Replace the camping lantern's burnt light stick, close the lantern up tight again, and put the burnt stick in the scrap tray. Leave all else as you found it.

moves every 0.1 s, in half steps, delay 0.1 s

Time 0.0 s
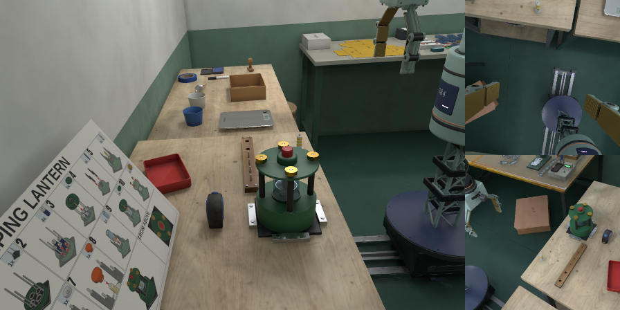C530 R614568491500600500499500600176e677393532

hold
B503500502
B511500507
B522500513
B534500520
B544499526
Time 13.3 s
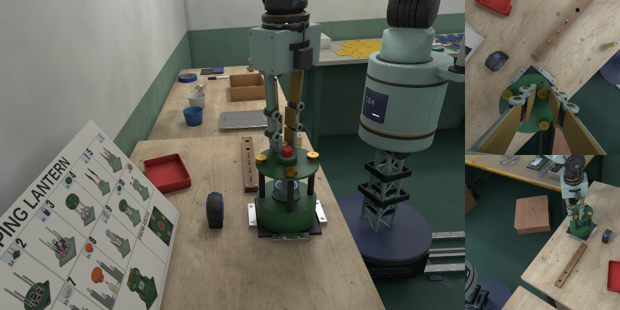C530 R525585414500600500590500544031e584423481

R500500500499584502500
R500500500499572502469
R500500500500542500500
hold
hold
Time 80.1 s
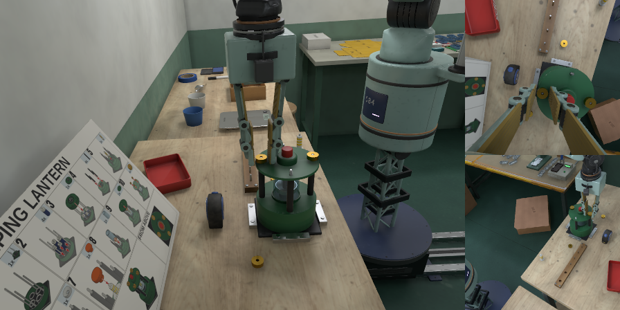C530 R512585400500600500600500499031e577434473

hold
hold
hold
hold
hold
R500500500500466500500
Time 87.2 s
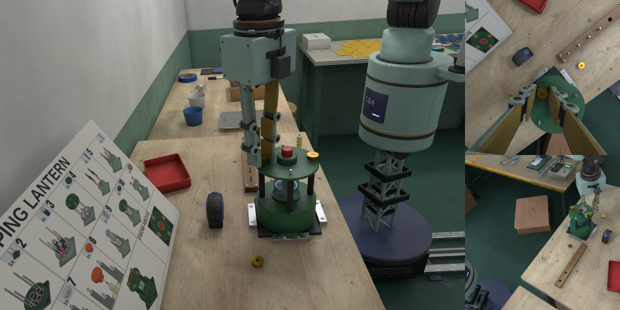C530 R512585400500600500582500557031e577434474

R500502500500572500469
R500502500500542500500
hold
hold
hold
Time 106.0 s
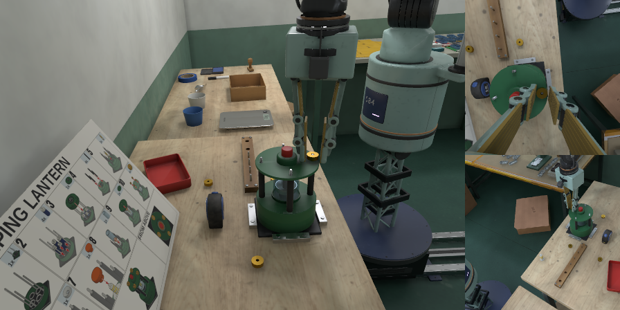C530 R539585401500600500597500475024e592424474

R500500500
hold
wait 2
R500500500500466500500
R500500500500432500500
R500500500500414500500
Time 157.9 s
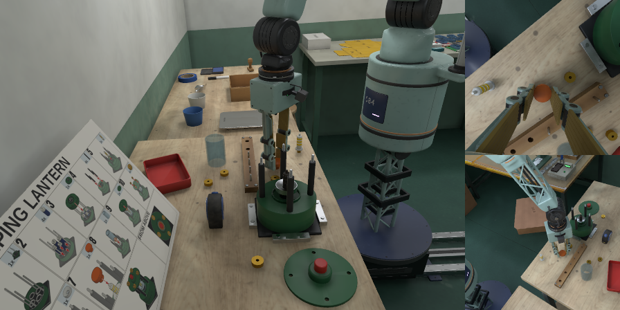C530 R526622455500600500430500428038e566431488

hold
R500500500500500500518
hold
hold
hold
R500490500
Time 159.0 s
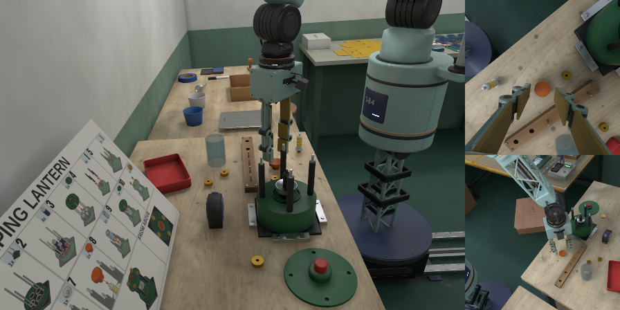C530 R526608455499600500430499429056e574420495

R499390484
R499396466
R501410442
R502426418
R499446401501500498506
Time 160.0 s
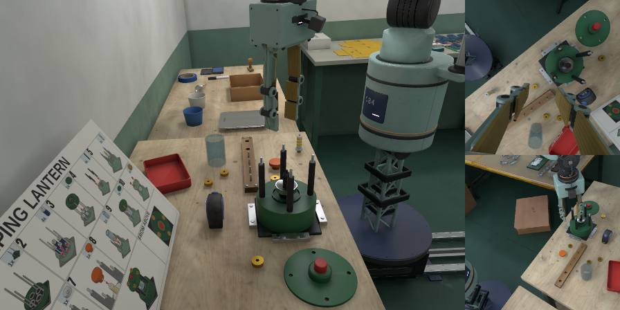C530 R526574422500600501430501429062e587416488

R501526402
R502550431
R500576464
R498598486
R500602496
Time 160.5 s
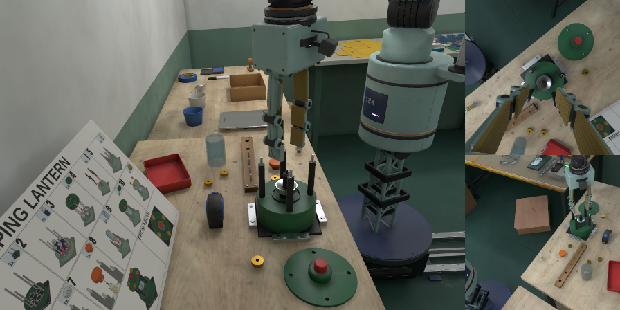C530 R526583401500600502430502429062e585428474

R500588500
R500562500
R502544501
R500526500
R500510500
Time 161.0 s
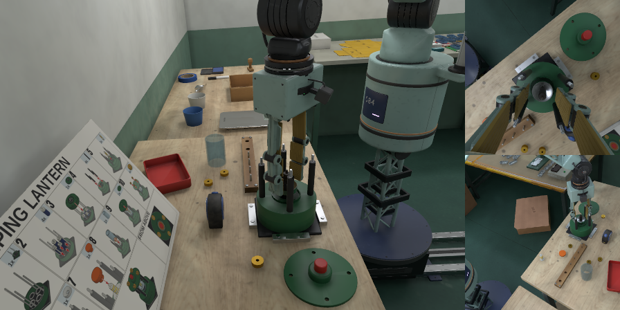C530 R526602400500600500430501429062e580437468

hold
hold
R500500500500500500480
hold
hold
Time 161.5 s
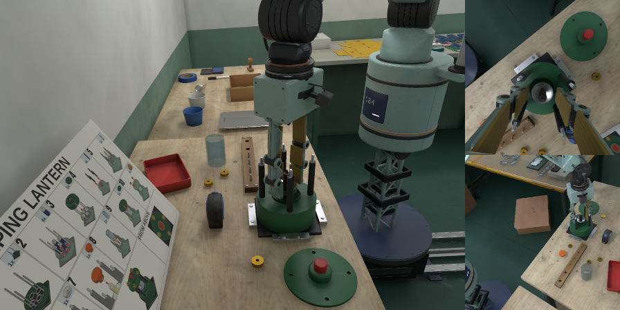C530 R526604400500600500430500429059e579438467

hold
hold
hold
R500500500500500500493
hold
R500500500500500500504
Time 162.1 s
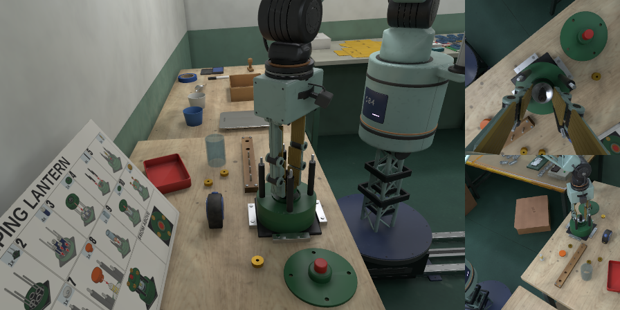C530 R526604400500600500430500429047e579438467

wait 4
R500488500
R500474500
R502452501
R500436500
R500414500
R501400503
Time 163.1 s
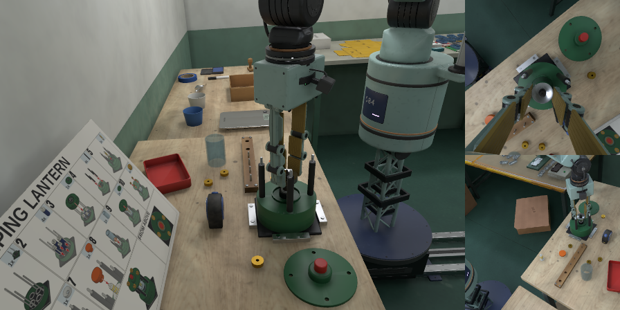C530 R526593401500600499430499429047e583431472

R505404512
R512424529
R525458560
R538482589
R542502602
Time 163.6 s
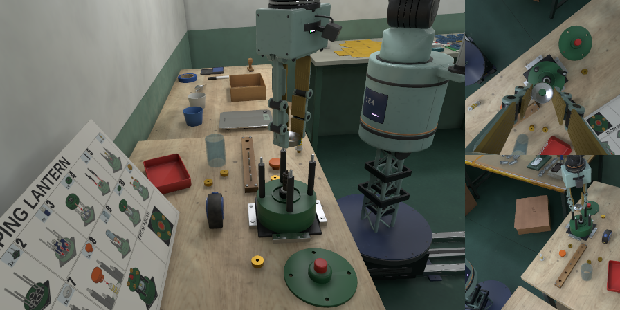C530 R528575406499600499430499428047e589420481

R544516603
R542536598
R539554592
R530576574
R522594554
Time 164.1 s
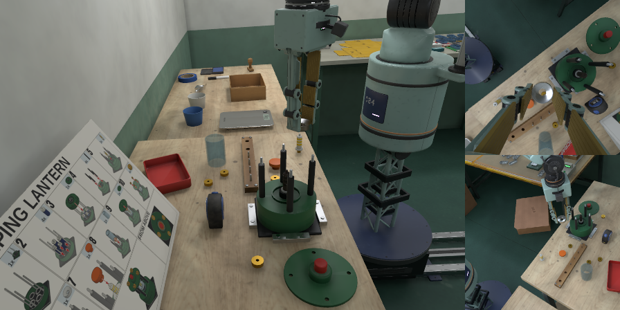C530 R539581432499600498430498429047e593410493

R511608531
R506612514
R502610505
R502604501
R500584500
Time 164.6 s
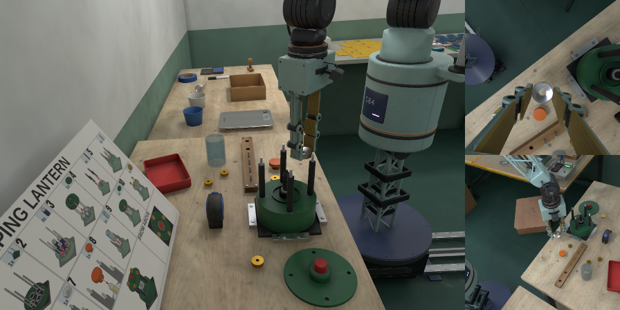C530 R542607440501600500430501429047e583422484

R500562500
R502540501
R502526501
R500514500
R500506500
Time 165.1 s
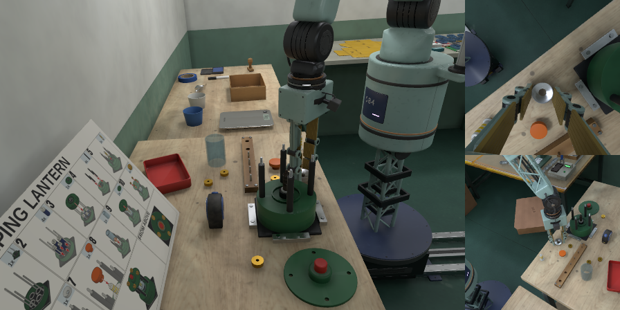C530 R542623440500600500430500429047e576432477

hold
hold
R500500500500500500515
hold
hold
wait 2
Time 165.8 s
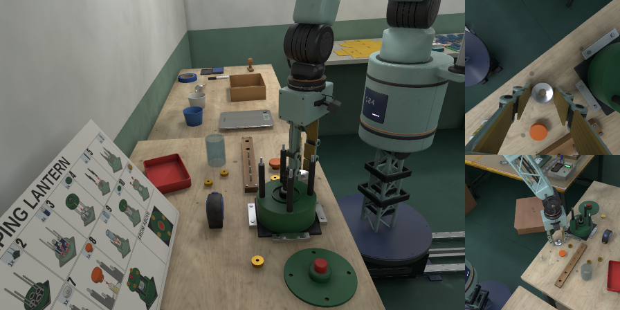C530 R542623440500600500430500429061e576432477

hold
R500490500
R500472500
R500442500
R500414500
R500394500
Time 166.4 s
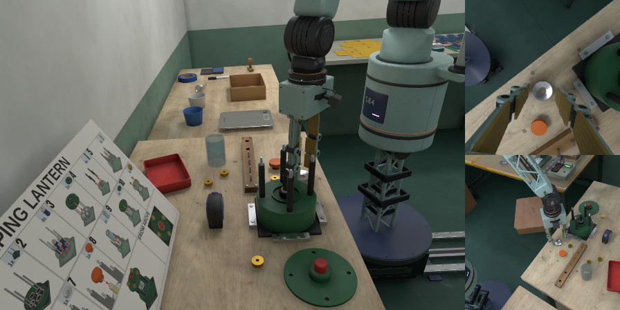C530 R542615440500600500430500429062e581424482

R500386500
R497390489
R490392475
R479402453
R471418434
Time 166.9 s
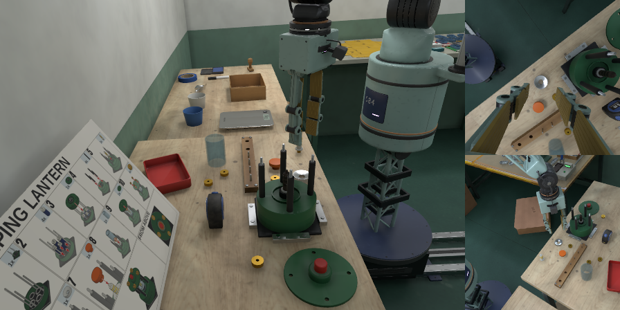C530 R541587437499600499430499429062e592410493

R463440414501500498472
R459460400
R455478394500500500500
R456494392
R460516403
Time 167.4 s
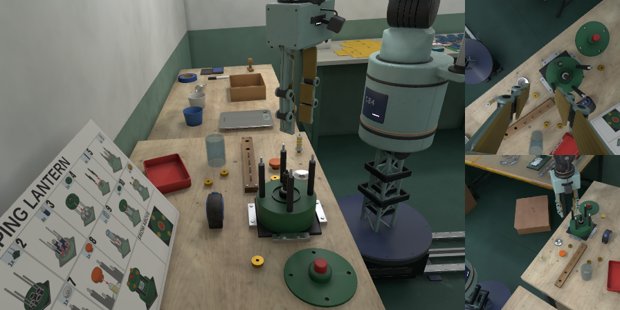C530 R531574414501600501430502429046e589418483

R468538425
R479568453
R491594478
R498602495
R500588500
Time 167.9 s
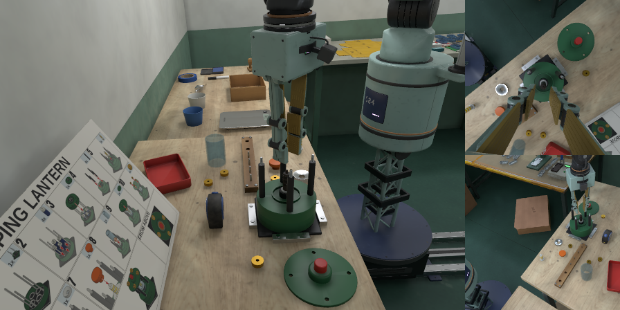C530 R526586400501600502430502429034e584430473

R500564500
R500544500
R500528500
hold
hold
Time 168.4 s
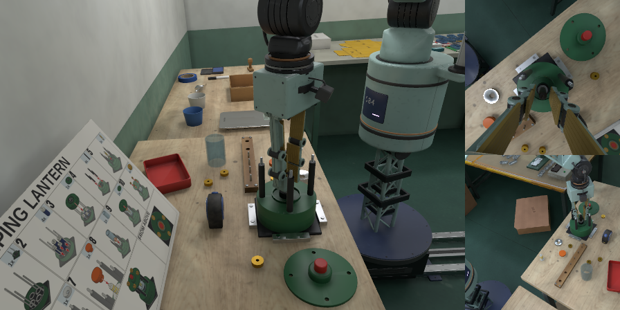C530 R526602401500600500430500429034e580437468

hold
R500500500500500500475
hold
hold
hold
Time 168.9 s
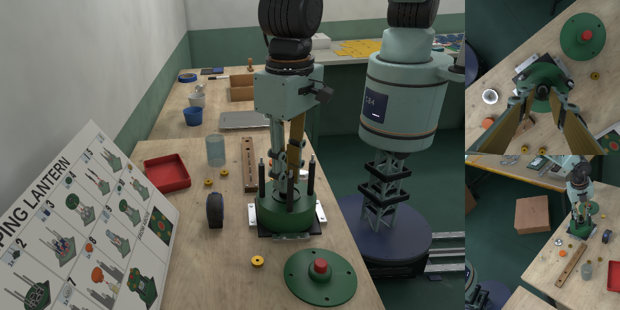C530 R526602401500600500430500429024e580437468

hold
hold
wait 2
R500484500
R500464500
R500436500
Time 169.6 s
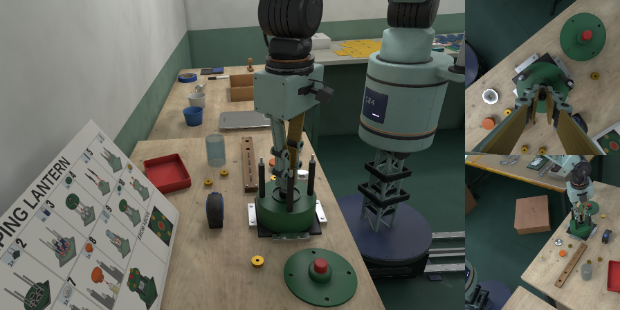C530 R526601400500600500430500429014e580436468

R500418500
R500400500
R501392503
R497406514
R493428532
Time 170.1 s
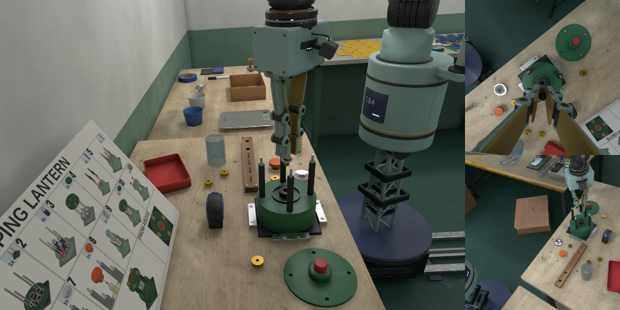C530 R526579401499600499430499429014e586425476

R483458563
R475478593
R473494610
R471498613
R474500612
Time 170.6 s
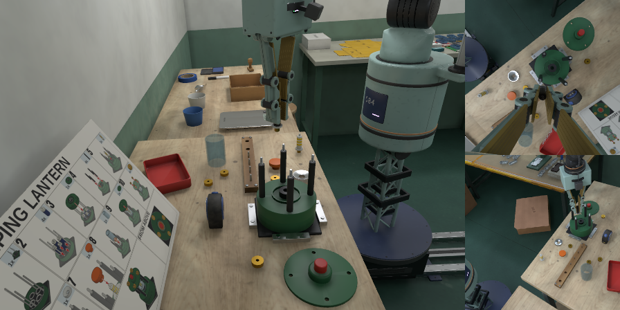C530 R521568421500600498430499429014e586414493

R472500612
R472502612
R472504612
R472512612
R474520608
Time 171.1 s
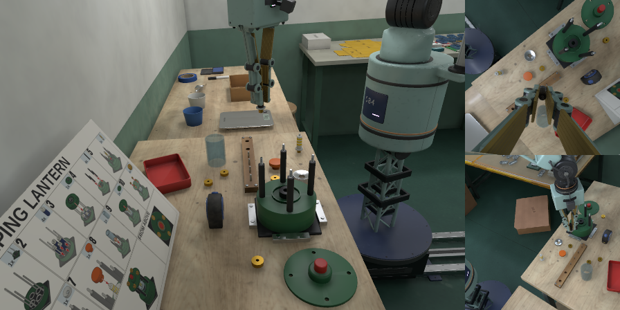C530 R513569450500600498430499429014e583407508

R474536604
R475550597
R478572583
R482588565
R489604539
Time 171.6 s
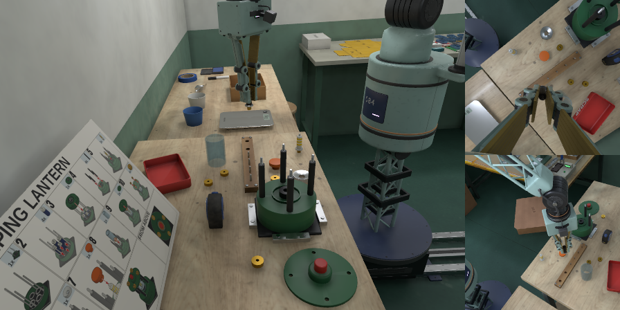C530 R508579472501600499430500429014e576409516

R496610521
R497606505
R500594500
R501572498
R501548498
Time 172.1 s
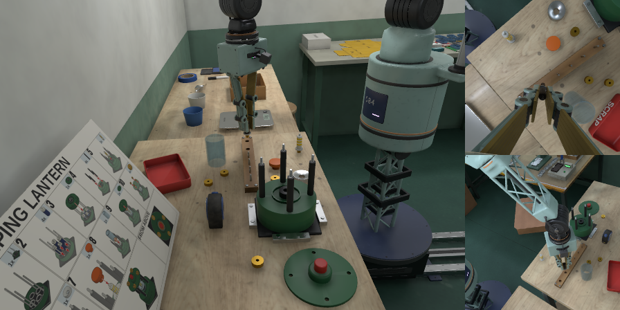C530 R506605478501600500430501429014e562422510

R500522500
hold
hold
hold
hold
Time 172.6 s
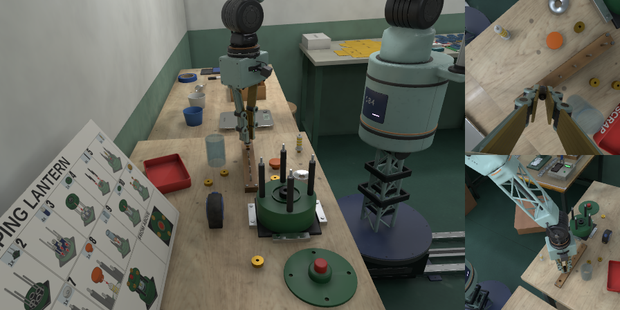C530 R506611478500600500430500429014e558425508

R500504500
R500510500
R500512500
R500512500
R500512500
R500514500
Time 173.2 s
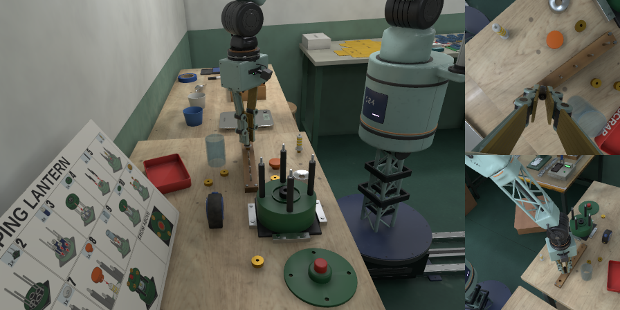C530 R506614478500600500430500429014e557427508

R500512500
R500510500
hold
hold
hold
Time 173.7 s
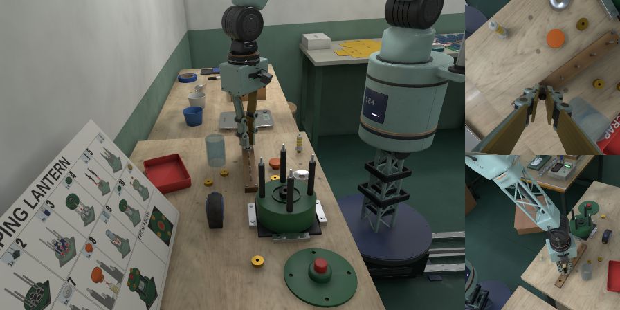C530 R506616478500600500430500429014e556428507

R500500500500500500519
hold
hold
hold
hold
hold
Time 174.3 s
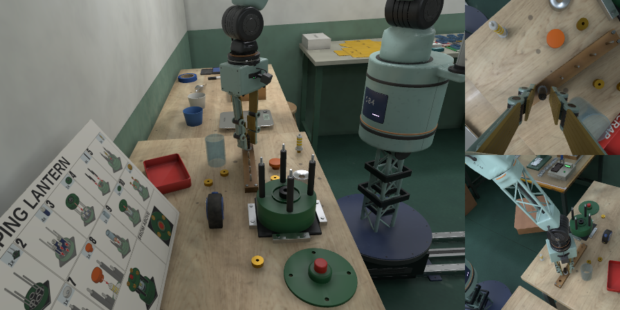C530 R506616478500600500430500429034e556428507

R500492500
R500476500
R500450500
R500426500
R507416499
R519424498
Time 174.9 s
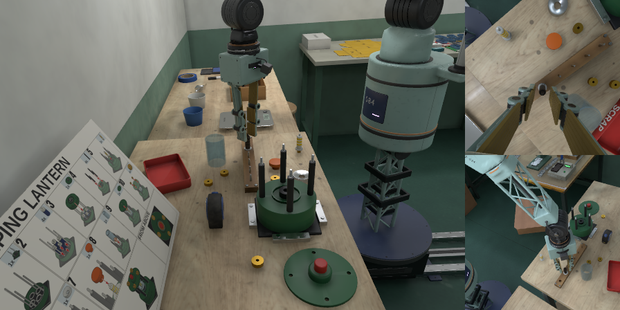C530 R506607478500600500430500429034e561422510

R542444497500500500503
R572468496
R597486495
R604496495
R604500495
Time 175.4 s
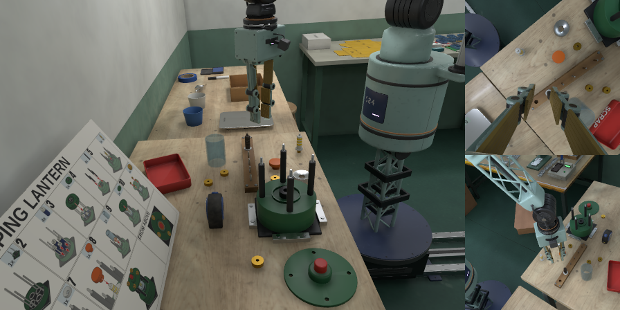C530 R522594477498600499430498429037e578409512

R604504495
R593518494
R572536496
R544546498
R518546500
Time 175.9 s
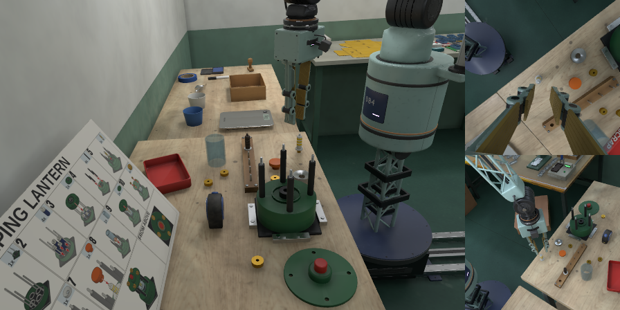C530 R544597476498600500430498429037e585406508

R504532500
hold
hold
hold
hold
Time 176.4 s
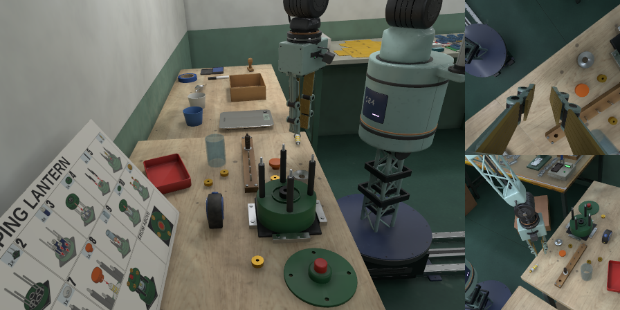C530 R546604476499600500430500429037e582410504

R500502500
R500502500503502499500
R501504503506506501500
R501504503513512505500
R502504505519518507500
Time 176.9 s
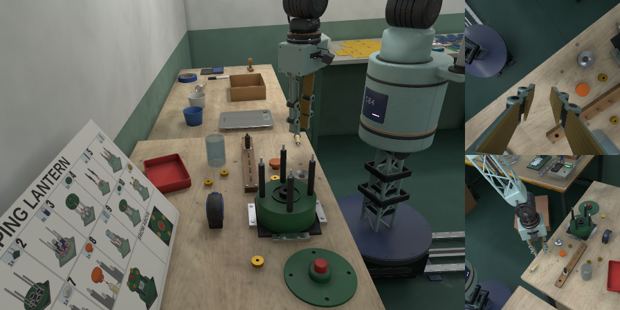C530 R546604476500600502429501430037e581411503

R500506504522522509500
R499508506525526508500
R499508506527526509500
R499508506529526510500
R501508507528526512500
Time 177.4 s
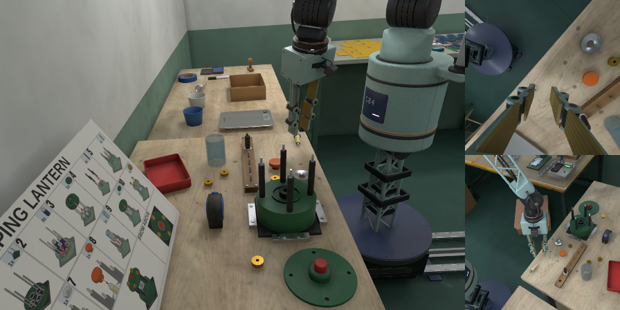C530 R546606477496598520416508446037e584415493

R503508508528528512500
R501508507529528510500
R503508508529526510500
R502510505529526510500
R504510506529526510500
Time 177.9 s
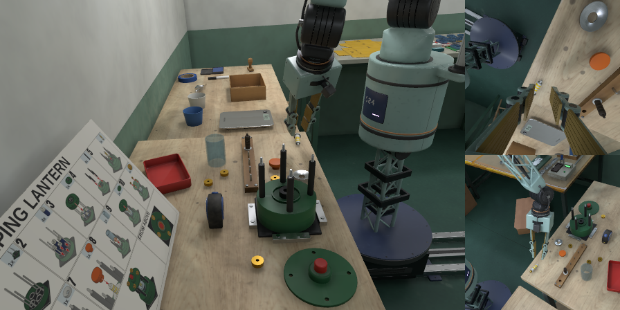C530 R546608479495590544405510470037e583425480

R501510507529528510500
R503510508529528510500
R503508508527526509500
R503510508527526509500
R503512508525524508500
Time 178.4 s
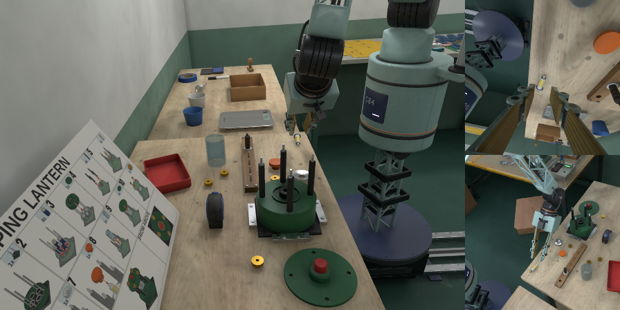C530 R547610481501577564400505496037e578439467

R502520510518516505500
R503528517512510504500
R503538524
R502544521
R502536521
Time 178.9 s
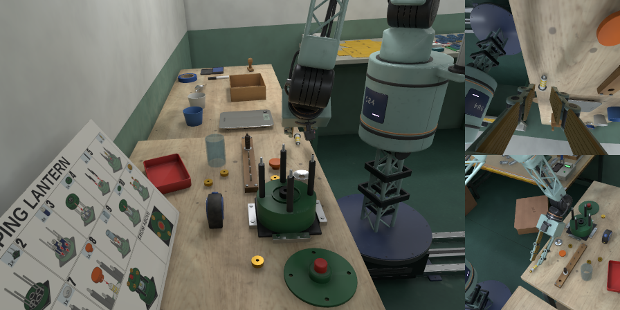C530 R547617485508567574401500510037e571453460

R502526519
R503518517
R502514514
R501508507
hold
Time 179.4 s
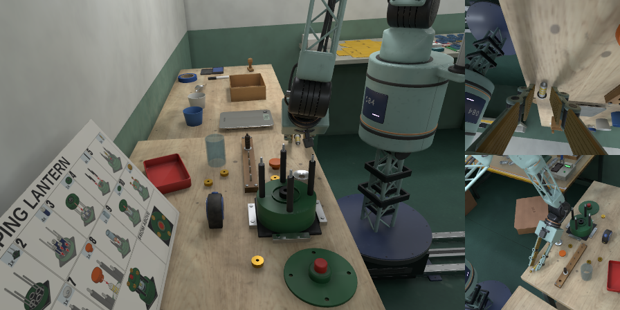C530 R548623490507567574401500510037e569456460

hold
R500502500500500500472
hold
hold
hold
hold
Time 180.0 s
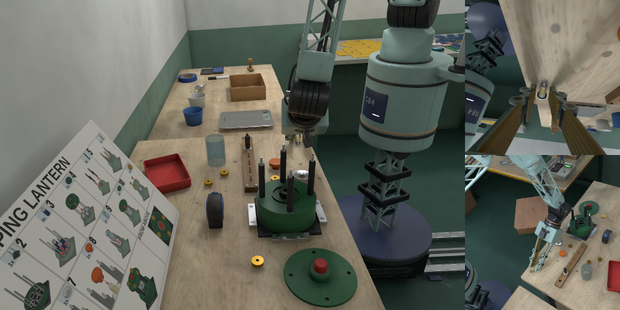C530 R548623490508567574401500510016e569456460

hold
hold
hold
R500488500
R500472500
R500452500
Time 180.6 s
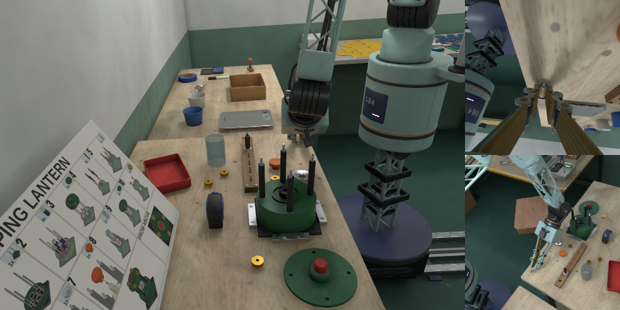C530 R548620490507567574401500510015e570454461

R500442500
R500448500
R499462502503504504500
R499482502506524523500
R500494500508544547500
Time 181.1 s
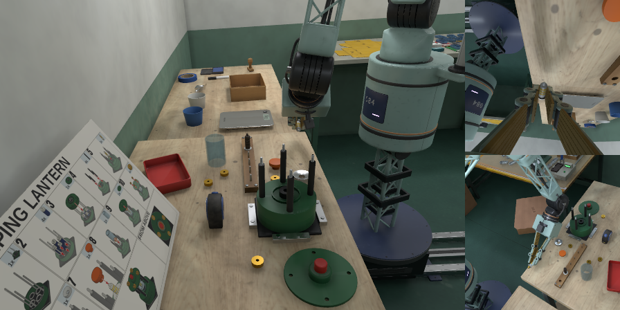C530 R548609490507568573402493516015e573445465

R500502500508554558500
R500500500508556560500
R500500500507556562500
R500500500507556562500
R500500500507556562500
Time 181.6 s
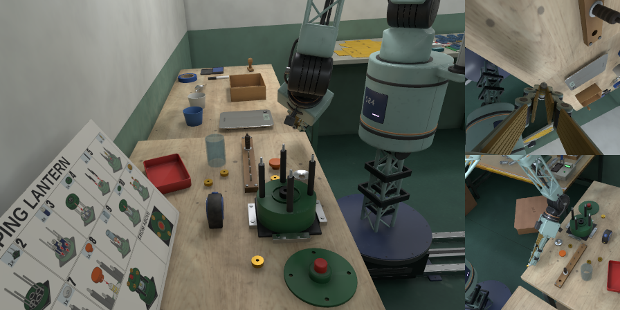C530 R548610490508567574438445556015e573445465

R500500500507556562500
R500500500505556561500
R500500500507556562500
R500500500507556562500
R500500500507556562500
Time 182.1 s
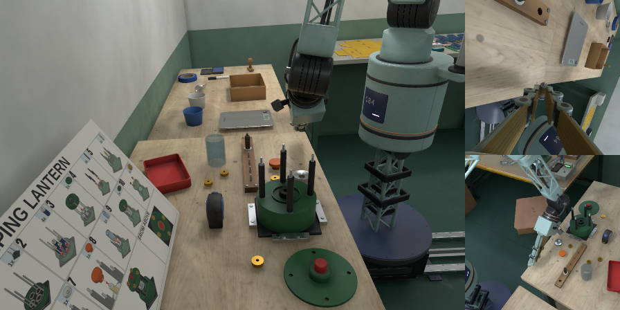C530 R548610490508567574508426567015e573445465

R500500500507556562500
R500500500507556562500
R500500500507556562500
R500500500507556562500
R500500500507556562500
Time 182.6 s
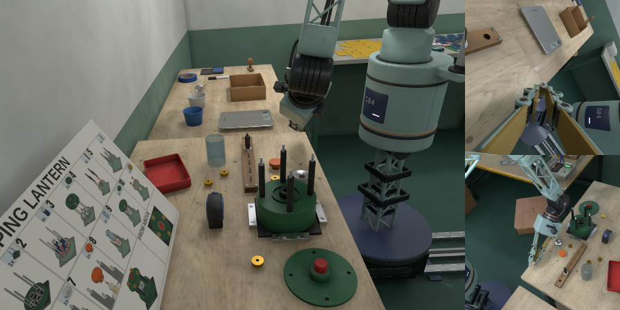C530 R548610490507567574574446541015e573446465

R500500500507556562500
R500500500507556562500
R500500500507556562500
R500500500504550554500
R500500500502530532500
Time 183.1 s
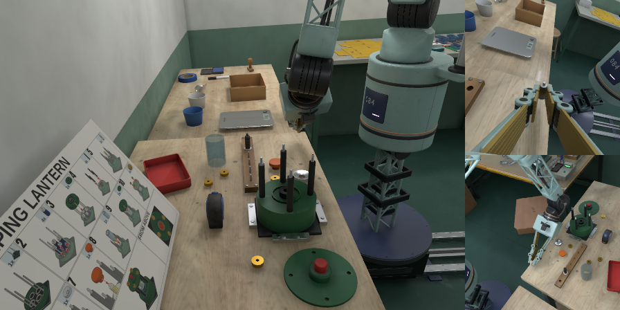C530 R548610490508567574600490499015e573446465

R502500501501510512500
hold
hold
R493512492500500500500
R488526485
